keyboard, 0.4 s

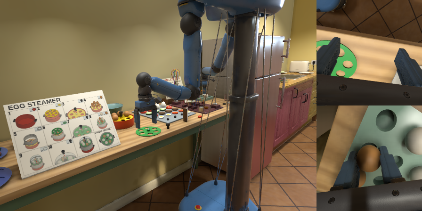R 445 399 1948, 0 100 0, -19 0 -98, 36. L -77 339 957, 0 100 0, -77 -1 -64, 94. Base. Camera 446, -1 25 97, 100 5 0

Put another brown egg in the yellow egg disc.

R> a13 r61 s44 e4 x4
